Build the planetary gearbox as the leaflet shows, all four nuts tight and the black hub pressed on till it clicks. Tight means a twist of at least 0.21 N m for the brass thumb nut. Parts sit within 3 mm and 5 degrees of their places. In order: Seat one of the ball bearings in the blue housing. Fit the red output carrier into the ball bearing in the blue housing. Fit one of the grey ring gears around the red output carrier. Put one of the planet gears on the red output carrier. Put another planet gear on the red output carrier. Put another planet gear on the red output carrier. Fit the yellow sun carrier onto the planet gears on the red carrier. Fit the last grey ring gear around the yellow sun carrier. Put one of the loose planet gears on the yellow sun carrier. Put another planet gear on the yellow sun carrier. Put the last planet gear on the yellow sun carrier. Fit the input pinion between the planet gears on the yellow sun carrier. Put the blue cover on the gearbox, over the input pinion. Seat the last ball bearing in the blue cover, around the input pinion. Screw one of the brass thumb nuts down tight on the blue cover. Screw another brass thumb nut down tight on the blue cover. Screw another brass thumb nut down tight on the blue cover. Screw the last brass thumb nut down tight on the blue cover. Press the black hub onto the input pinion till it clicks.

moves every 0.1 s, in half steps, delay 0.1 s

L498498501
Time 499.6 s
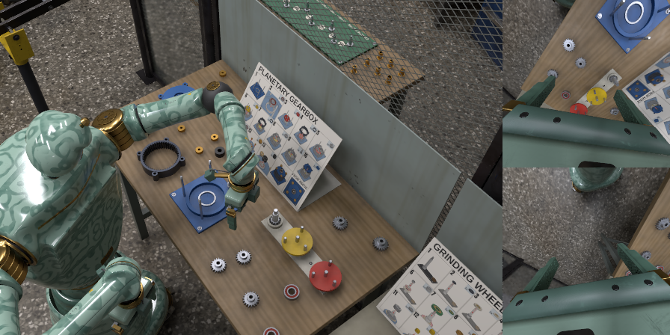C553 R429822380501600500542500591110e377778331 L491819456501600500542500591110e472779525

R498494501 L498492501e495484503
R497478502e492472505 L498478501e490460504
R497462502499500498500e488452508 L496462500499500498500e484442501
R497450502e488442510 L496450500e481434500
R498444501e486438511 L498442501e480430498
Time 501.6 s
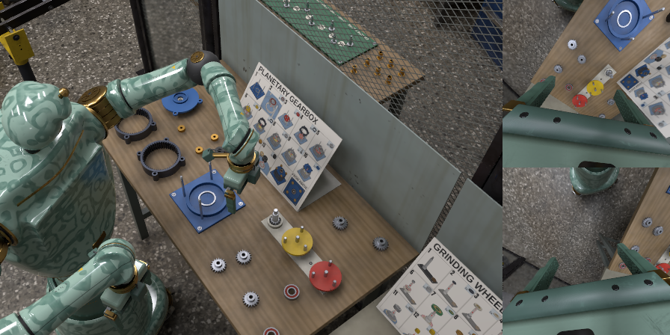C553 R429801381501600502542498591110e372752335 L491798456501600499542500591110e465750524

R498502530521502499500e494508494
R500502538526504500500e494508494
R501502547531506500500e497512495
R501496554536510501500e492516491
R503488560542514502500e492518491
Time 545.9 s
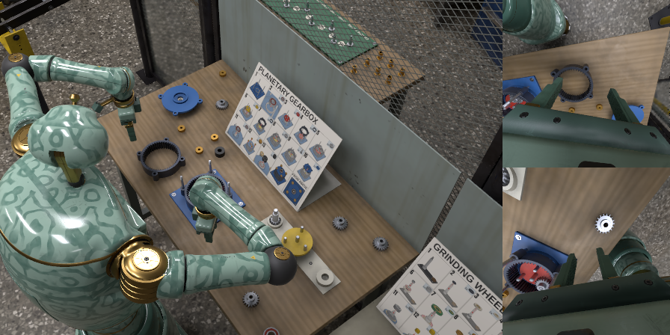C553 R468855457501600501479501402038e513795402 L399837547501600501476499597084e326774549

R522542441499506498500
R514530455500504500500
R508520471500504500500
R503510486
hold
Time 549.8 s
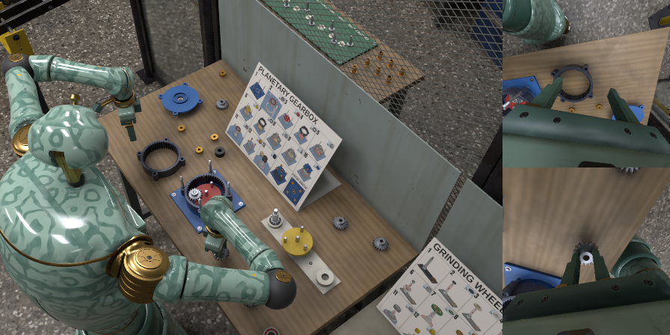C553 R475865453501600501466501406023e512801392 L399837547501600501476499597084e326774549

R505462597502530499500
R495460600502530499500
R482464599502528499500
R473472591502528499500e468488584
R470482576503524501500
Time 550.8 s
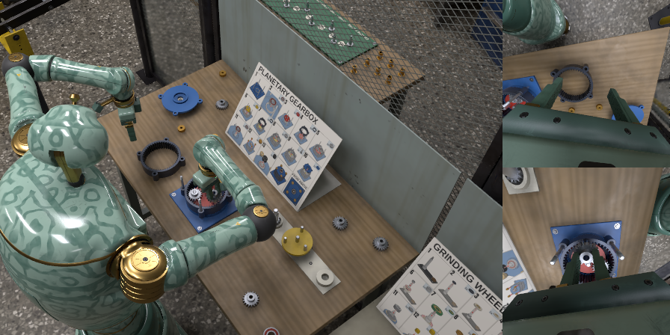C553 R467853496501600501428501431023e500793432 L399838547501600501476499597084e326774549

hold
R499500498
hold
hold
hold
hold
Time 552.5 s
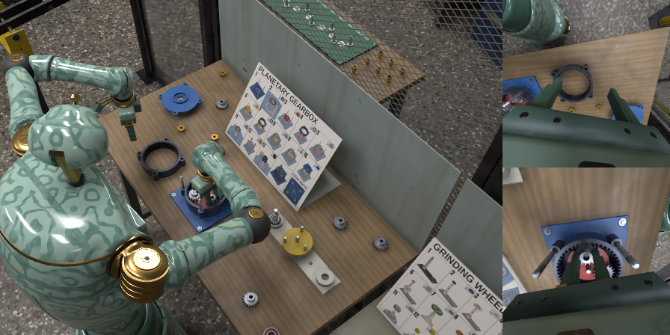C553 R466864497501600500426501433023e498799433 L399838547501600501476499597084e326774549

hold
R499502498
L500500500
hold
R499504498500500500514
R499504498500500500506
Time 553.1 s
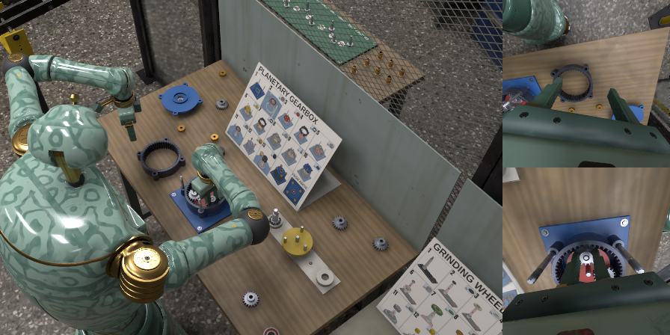C553 R466865497501600501426501433024e497800432 L399838547501600501476499597084e326774549

R500500500 L502500499
R500486500 L508500497500504500500
R500474500 L521504496500508500496
R502452499 L541510493500514500500
R503432498 L557518490500520500500
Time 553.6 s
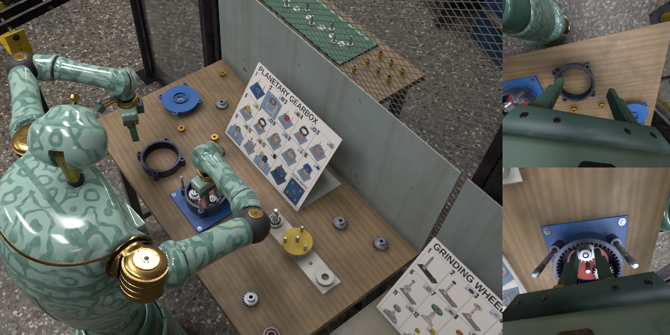C553 R465862497501600501426501432029e498799433 L402838547501600501481499598080e329774550

R508424495500502500500 L572526487500526500500
R514426489498504501509 L581532486500530500500
R530442476498508501500 L581536486500530500500
R546462461500512500500 L574536486501526497500
R564486448500516500500 L559530488501522497500
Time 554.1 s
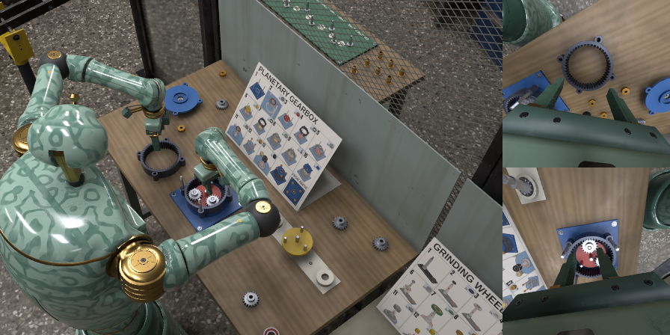C553 R471844493501600501423501436038e503786430 L423847543500600500506500600080e351776555

R575506438500520500500 L544524491502516499500
R578516436498522501500e534512416 L530518495502510499500
R580518435498522501500e527516419 L518510498501506497500
R578520436500522500500 L506504498
R580520435500522500500 L500500500500502500500
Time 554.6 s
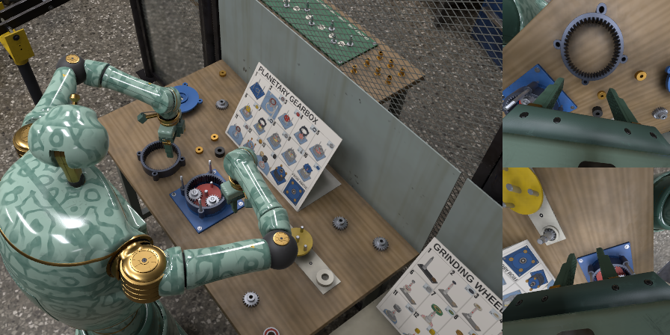C553 R492846476501600501412501452038e513787409 L432852542501600501518499598080e362780555

R577520434500520500500
R580520435499520498500
R580520435499522498500
R578518436500522500500 L499500498
R580520435500522500500
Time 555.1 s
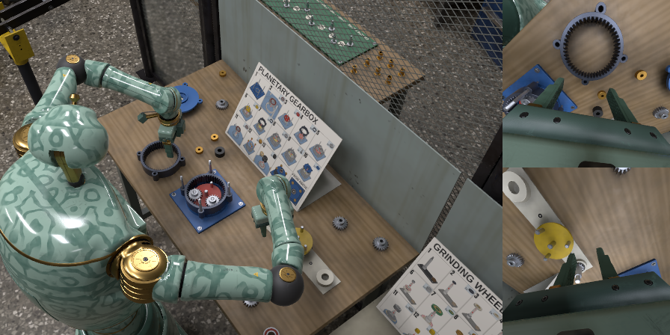C553 R514852458501600501404501472038e516789387 L432852542501600501518499598080e363780555

R580520435500522500500
R580518435500522500500
R580518435499522498500
R580520435499522498500
R580520435500520500500
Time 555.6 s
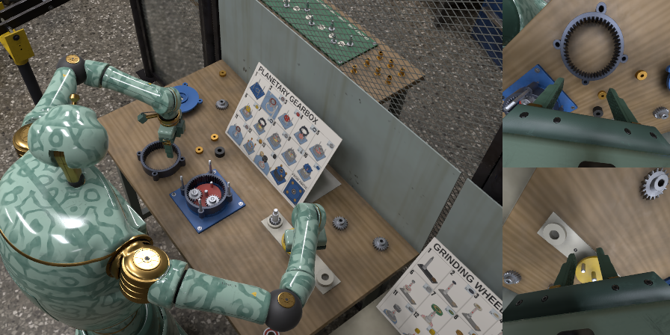C553 R537858440500600501400501493038e514789373 L432852542501600501518499598080e363781555

R575518438500520500500
R571516443499520498500
R558512453501516497500
R543510463502512499500
R529506475500508500500
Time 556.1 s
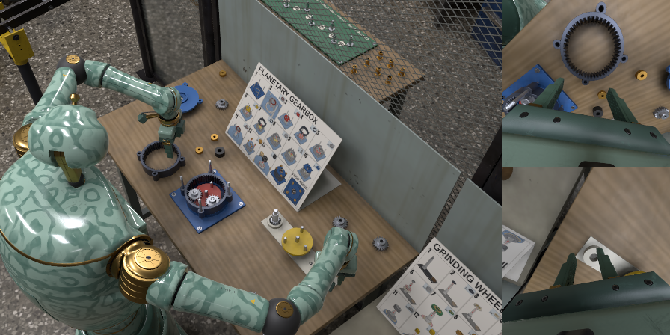C553 R555862424500600501400500510038e513791368 L432852542501600501518499598080e363781555

R517502486499504498500
R508500495499502498500
hold
hold
hold
B500498504
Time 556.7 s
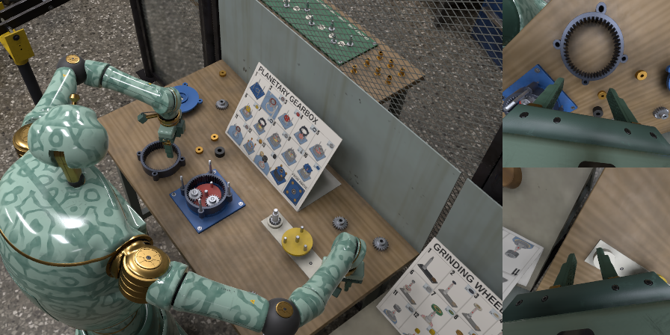C553 R559863422500600501401500513038e513791368 L432852542501600501518499598080e363781555

B502493515
B504487531
B506481545
B507476556
B508473564
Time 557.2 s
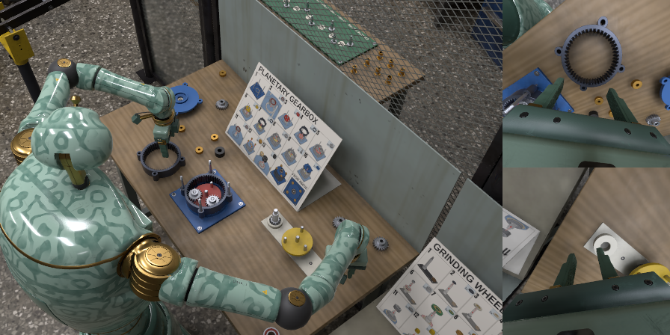C553 R563863434501600501400501504038e522791376 L426852542500600501510499600080e356781549

B509472567
B509472566
B508474560
B507478552
B505483540
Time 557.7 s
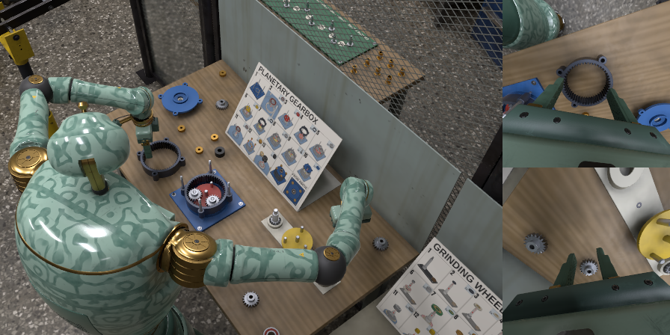C553 R569863469500600501402500480038e543791403 L410853541500600501485499599080e340781531

B503489524
hold
hold
hold
hold
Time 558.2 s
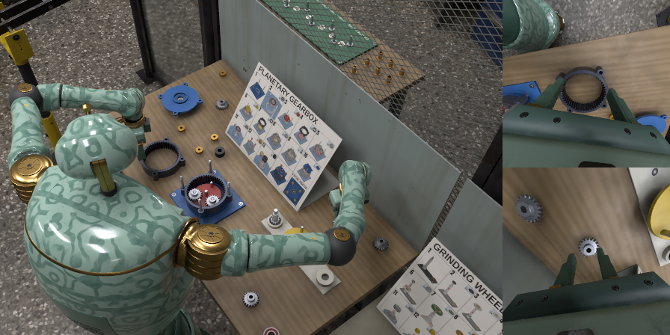C553 R569863481500600501404500472038e548791413 L405852540500600501477499597080e336781524

hold
R498510501
R494520502
R490532504
R492540505
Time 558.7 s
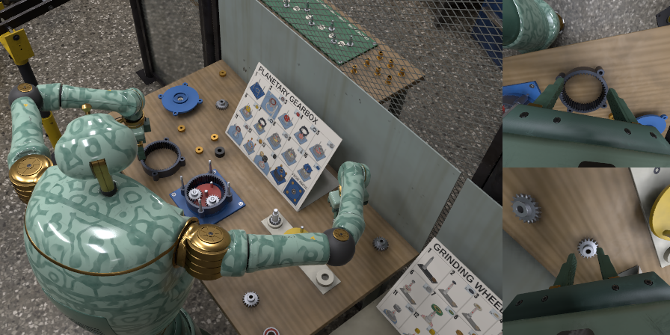C553 R569865481500600501404500472038e548792414 L405852540500600501477499597080e336781524

R497532502
R500520500
R498508501
hold
hold
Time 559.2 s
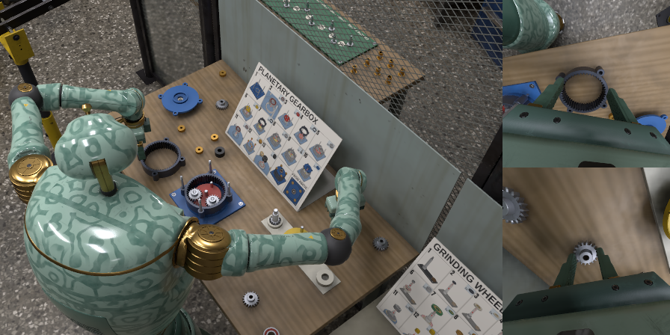C553 R568873482500600501404500472038e547796416 L405852540500600501477499597080e336781524

R501498497499500498474
hold
hold
hold
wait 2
R500488500
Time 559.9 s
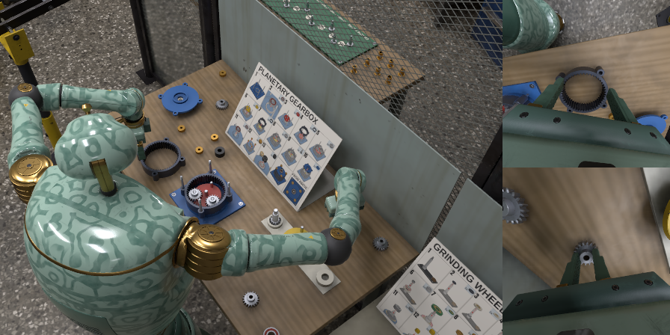C553 R568873482501600500404501472023e547796416 L405852540500600501477499597080e336781524

R498476501
R488468503501502502500
R475462506500504500500
R468460509500506500500
R460460511500506500500
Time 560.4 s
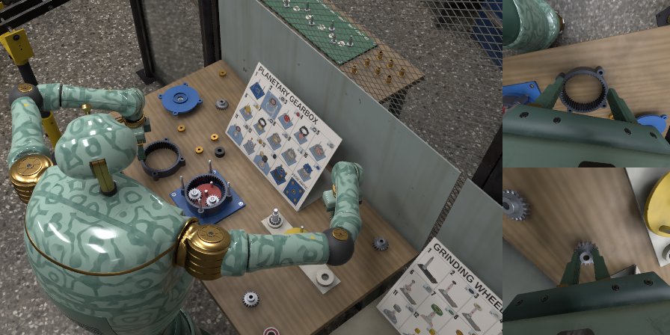C553 R564866483501600500403501474023e548793414 L405852540500600501477499597080e336781524

R444452517500508500500
R429442522500512500500
R418442524501512502500
R412446525499512503500
R408456527498514501500
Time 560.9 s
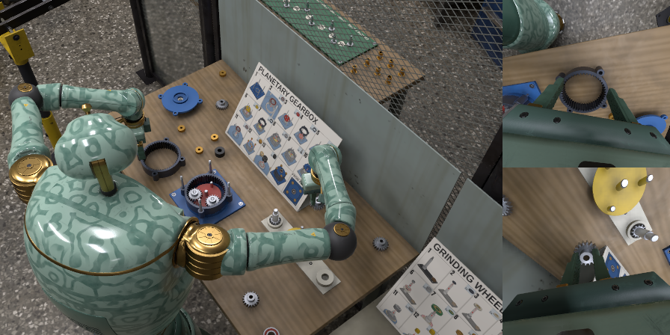C553 R546852489501600501401501484023e549788415 L405852540500600501477499597080e336781524

R404466528498516501500
R402474529500516500500
R401478530500516500500e486482552
R398478529501516502500
R400478528501516502500
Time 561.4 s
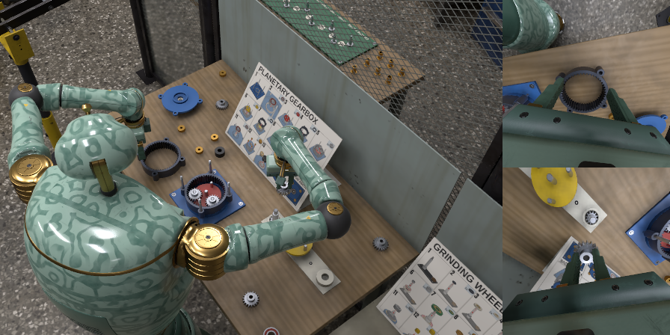C553 R519844497501600501400501499023e546784428 L405853540500600501477499597080e336781524

R400480528500516500500
R400480528500516500500
R400480528501516502500
R400482528501516502500
R400486528500516500500
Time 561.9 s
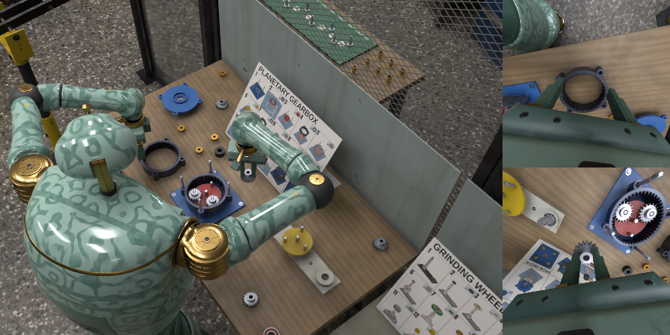C553 R491839505501600501401501515023e537779446 L405853540500600501477499597080e336781524

R401494527500514500500
R407502526501514502500
R424514522501512502500
R448534514501508502500
R469552508501506502500
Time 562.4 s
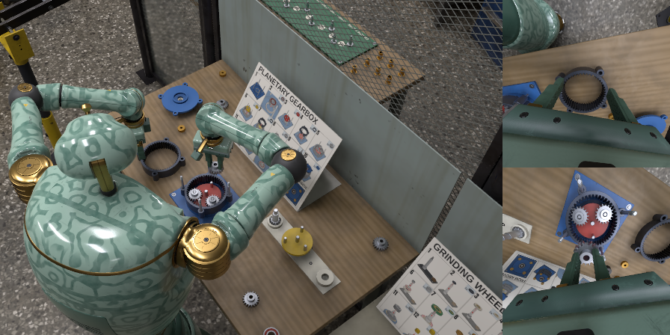C553 R467840512501600500404501528023e521777463 L405853540500600501477499597080e336781524

R487558501
R497554499
R502540499
R502522499
R501510497
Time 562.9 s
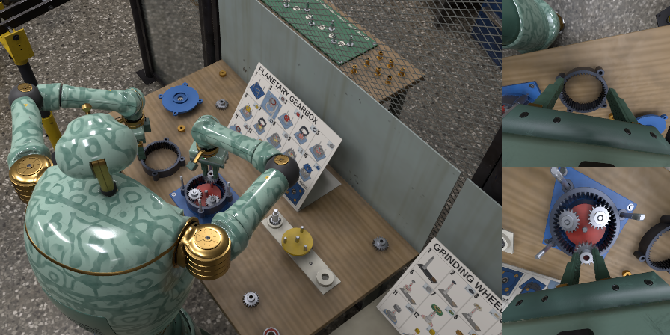C553 R464854513500600500404500530023e517786465 L405853540500600501477499597080e336781524

hold
hold
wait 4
R499504498
R496512498
R496514498500498500500
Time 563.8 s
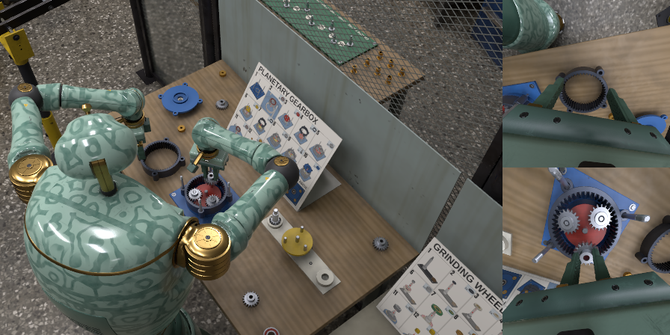C553 R464856513500600501404500530023e517787465 L405853540500600501477499597080e336781524

R499512498
R500510500
R500512500
R500520500
R500526500
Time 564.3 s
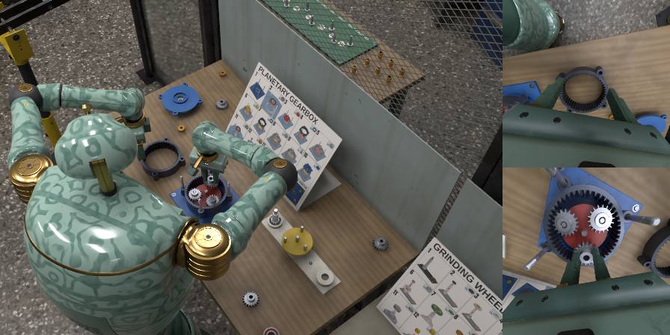C553 R464860513500600500404500529023e516790465 L405852540500600501477499597080e336781524

R500522500
R500516500e498518497
R500508500
hold
hold
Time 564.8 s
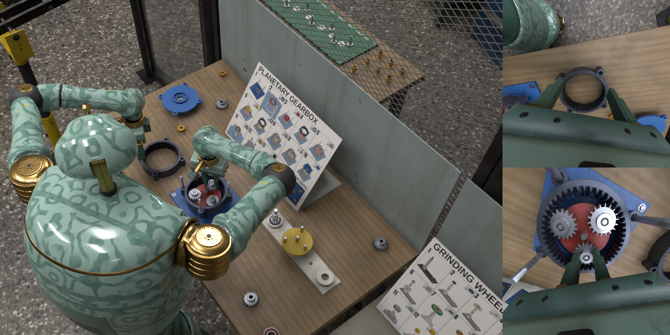C553 R464865513500600500404500529023e515794464 L405852540500600501477499597080e336781524

R500502500500500500514
R500502500500500500506
hold
hold
R501492497
R499482498
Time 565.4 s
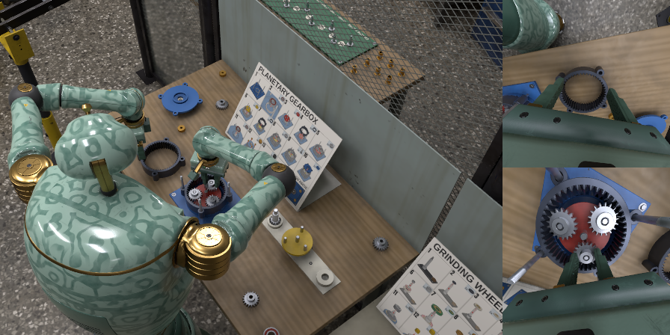C553 R464865513500600500404500529029e515794464 L405853540500600501477499597080e336781524

R501468497
R506452494
R513440491500500500497
R519436488
R527438478
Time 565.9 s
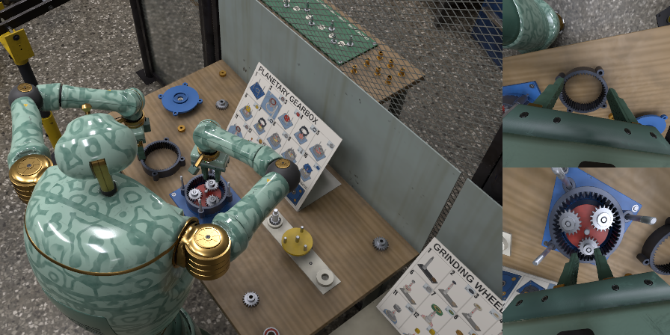C553 R465855512500600501404500529027e518788464 L405853540500600501477499597080e336781524

R540440470
R556454457499498498500
R570476446499496498500
R580494440498496501500
R583504437
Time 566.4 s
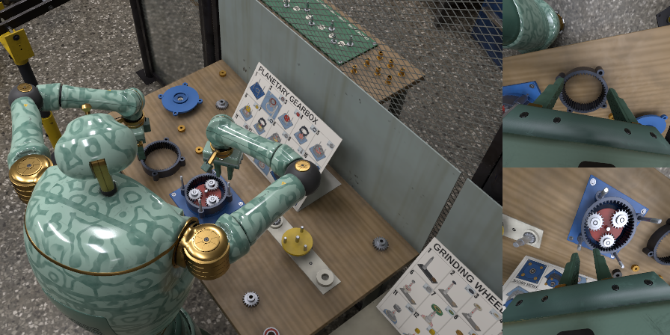C553 R478842502501600501404500527026e531778453 L405853540500600501477499597080e336781524

R585512436497498499500
R584518435499496498500
R582522436
R582522436497498499500
R583522437497496499500
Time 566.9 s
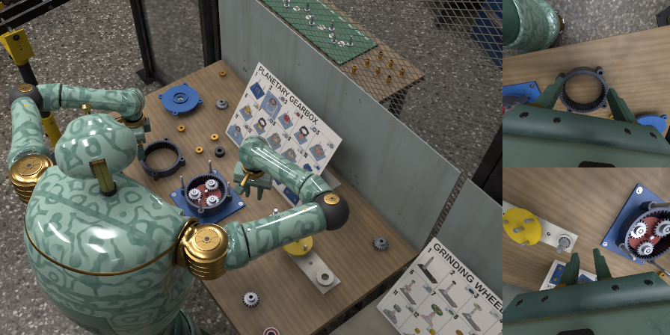C553 R501845485500600502403500525026e546780429 L405853540500600501477499597080e336781524

R583524437
R578522441500498500500
R575520443500498500500
R565518449499498498500
R551514461499498498500
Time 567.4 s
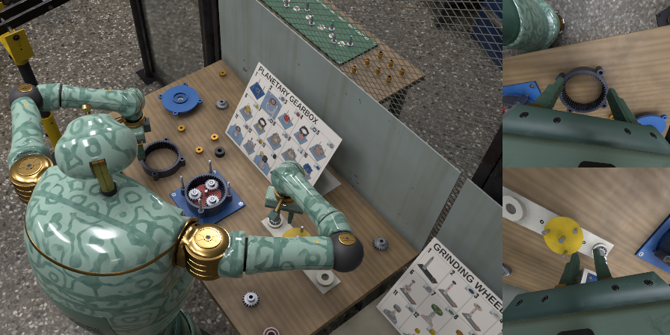C553 R523851468500600501402499522026e551782402 L405852540500600501477499597080e336781524

R538510471
R526506481
R512502490
hold
hold
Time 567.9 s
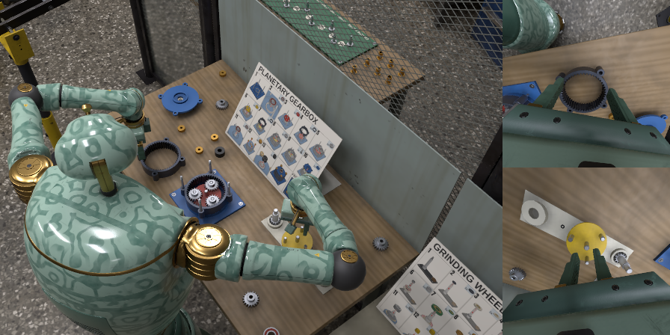C553 R532854461500600501402500521026e550782393 L405852540500600501477499597080e336781524

hold
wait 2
R499508498
R499518498
R496528498
R496536498500498500500
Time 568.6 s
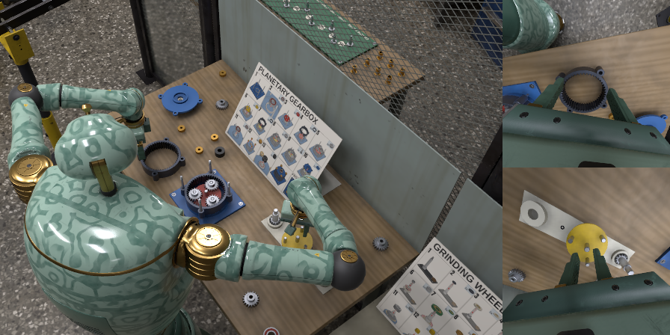C553 R532856461500600500402500521026e550782393 L405852540500600501477499597080e336781524

R497536499
R499532498
R499522498
R499514498
R500506500
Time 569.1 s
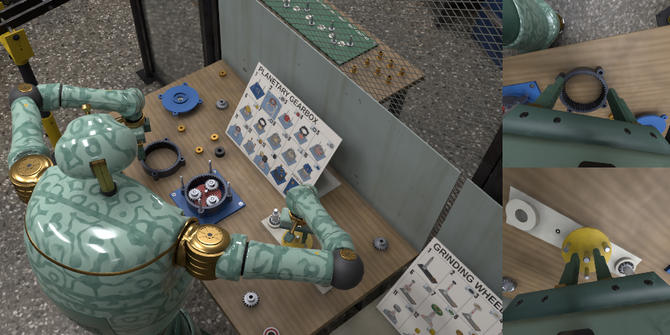C553 R532865461500600500402500520026e550785395 L405852540500600501477499597080e336781524

hold
hold
R499500498500500500474
hold
hold
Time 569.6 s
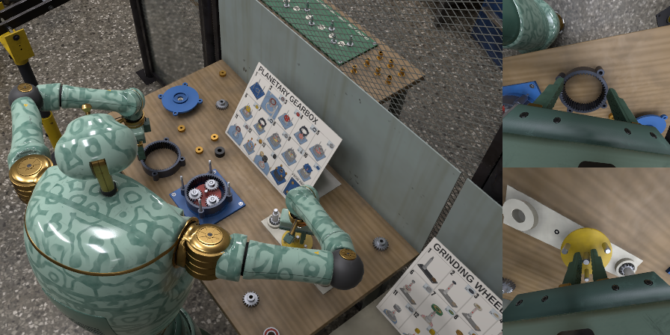C553 R532866461500600500402500520011e550786396 L405852540500600501477499597080e336781524

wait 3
R500486500
R500474500
R500456500
R496444500
R488452503
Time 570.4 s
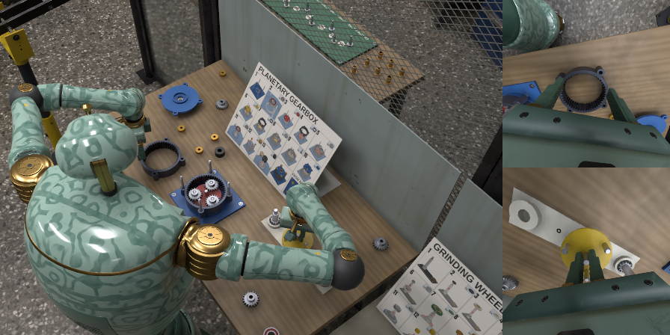C553 R532861461500600500402500520011e550784394 L405853540500600501477499597080e336781524

R475466506
R466472510
R458474512
R440474517
R421472524
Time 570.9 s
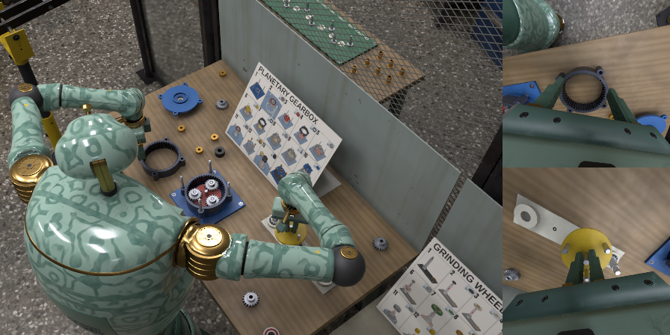C553 R525853463501600500402501520011e550782397 L405852540500600501477499597080e336781524

R411472531
R407470536
R407468540
R408466545
R409466551
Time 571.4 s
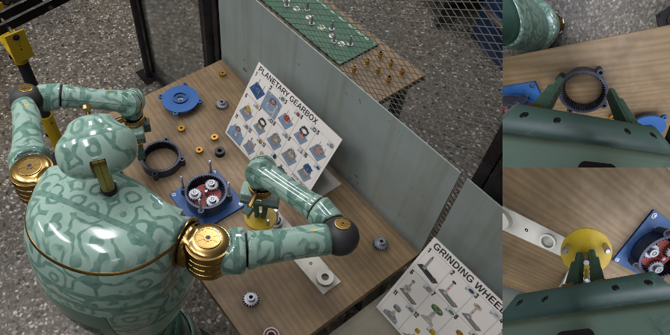C553 R501846472501600500402501520011e549782418 L405852540500600501477499597080e336781524

R411468554
R415474556
R418480562
R423488566
R429494567
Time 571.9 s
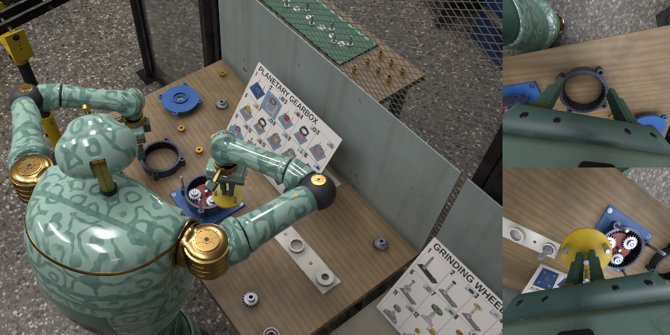C553 R477839487501600500402501520011e536778447 L405852540500600501477499597080e336781524

R441504556
R459510543
R473514529
R484516520
R488524515
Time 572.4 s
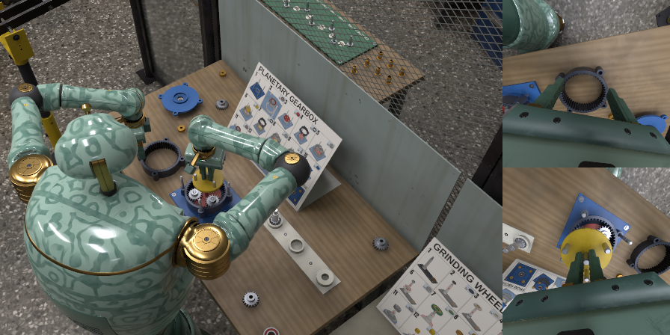C553 R462841501501600500402501520011e522779462 L405853540500600501477499597080e336781524

R490530511
R494526506
R497518502
R498506501
hold
